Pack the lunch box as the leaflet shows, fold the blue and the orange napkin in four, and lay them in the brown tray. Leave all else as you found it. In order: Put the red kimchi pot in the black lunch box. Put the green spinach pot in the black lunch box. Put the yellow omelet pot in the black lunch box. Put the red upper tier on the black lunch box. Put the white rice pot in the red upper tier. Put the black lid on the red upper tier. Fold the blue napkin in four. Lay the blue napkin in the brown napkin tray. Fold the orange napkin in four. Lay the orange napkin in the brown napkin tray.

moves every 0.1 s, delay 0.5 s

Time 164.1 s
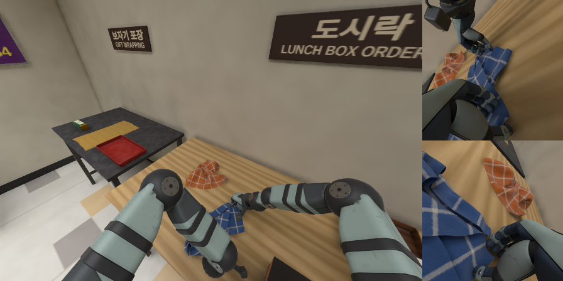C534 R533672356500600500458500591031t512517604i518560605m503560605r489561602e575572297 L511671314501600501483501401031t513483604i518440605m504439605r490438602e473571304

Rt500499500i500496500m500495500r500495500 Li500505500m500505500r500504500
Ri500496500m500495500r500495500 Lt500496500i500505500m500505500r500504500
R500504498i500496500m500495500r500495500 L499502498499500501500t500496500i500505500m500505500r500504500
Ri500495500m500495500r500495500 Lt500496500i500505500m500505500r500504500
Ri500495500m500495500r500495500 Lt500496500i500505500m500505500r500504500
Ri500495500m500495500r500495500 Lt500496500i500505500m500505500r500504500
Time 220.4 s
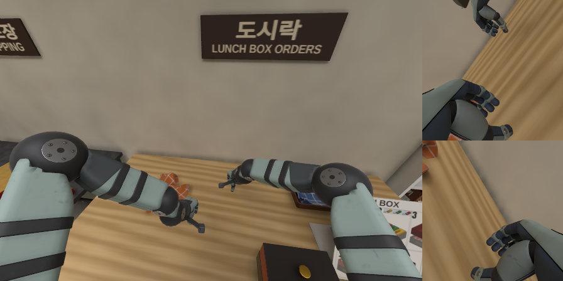C534 R527647370500600500490500600038t513514604i517564605m503565606r490565602e561561297 L483645332500600499475499403032t512483604i518438605m504438605r489438602e433542297

B500550494
B500545494
B500540495
B500536495
B500531496
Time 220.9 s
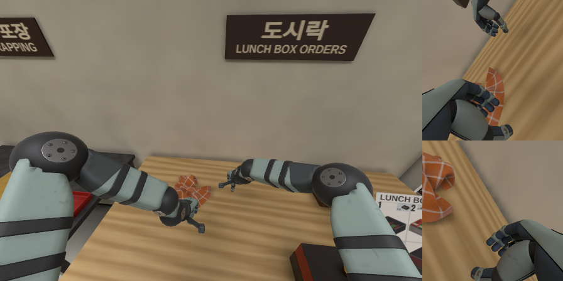C534 R527647370500600500490500600038t513514604i517564605m503565606r490565602e562561297 L483645332500600499474500403032t512483604i518438605m504438605r489438602e434542297

B500526497
L501499499 B500520498
B500514498
B500508498
hold
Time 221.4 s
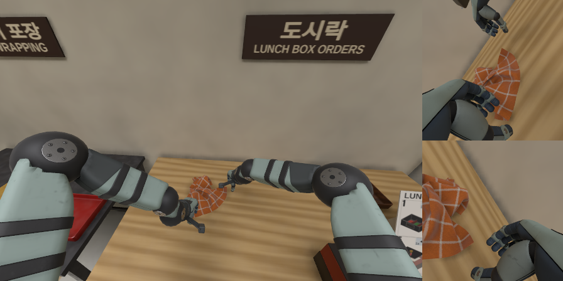C534 R527647370500600500490500600038t513514604i517564605m503565606r490565602e563561297 L483645332500600499474499403032t512483604i518438605m504438605r489438602e435542297

hold
hold
hold
hold
R500501500502494499500
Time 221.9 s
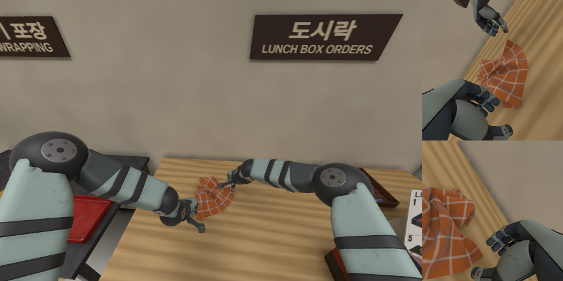C534 R527647370500600500490500600038t513514604i517564605m503565606r490565602e565561297 L483645332500600499474499403032t512483604i518438605m504438605r489438602e436542297

R501503502503487498500
R503505504504480496500
R502506505506475496500
R502507505507473496500
R503507505507473495500
